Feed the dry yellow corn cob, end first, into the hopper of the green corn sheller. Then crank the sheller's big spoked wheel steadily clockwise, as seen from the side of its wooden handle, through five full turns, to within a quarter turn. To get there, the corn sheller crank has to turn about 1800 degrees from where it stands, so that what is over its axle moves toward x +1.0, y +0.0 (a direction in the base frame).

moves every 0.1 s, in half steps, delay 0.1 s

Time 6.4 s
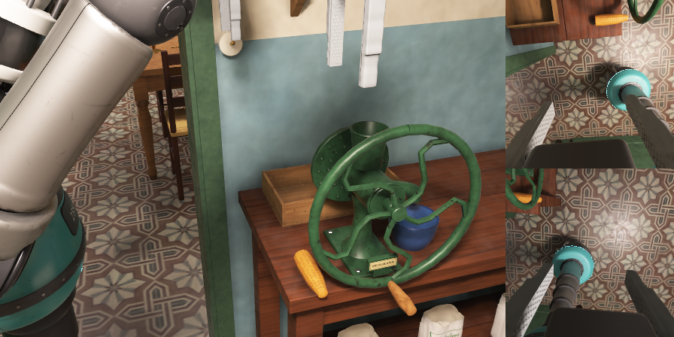C528 R526544389501600500527499404080e477514354 L487553481499600500527500404080e424517478

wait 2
Le497490490
Le495484483
L497500505500498500500
L491502521499490496500
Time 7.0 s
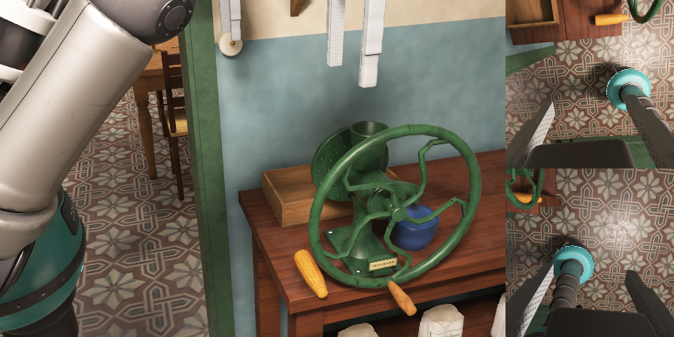C528 R526544389501600500526499404080e477514354 L487553481499600500527500404080e424515476

L483506542498480492500e474516528
L473510566497468490500
L465512582495458489500
L459516592494452487500
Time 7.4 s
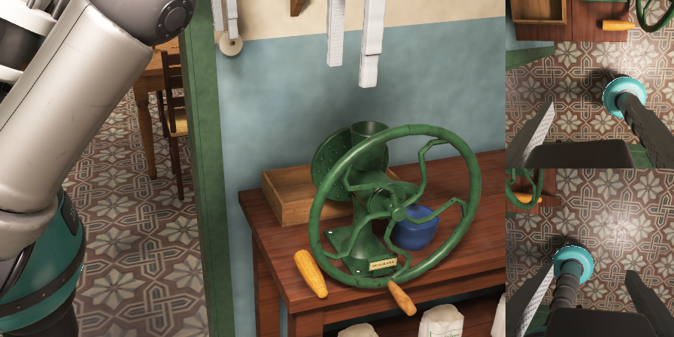C528 R526544389501600500527500404080e477515354 L484554490504600499540498408080e419518480

L456524595494450487500e445530534
L453534594492450488500e446534531
L454542589490450488500
L455554583489452491500
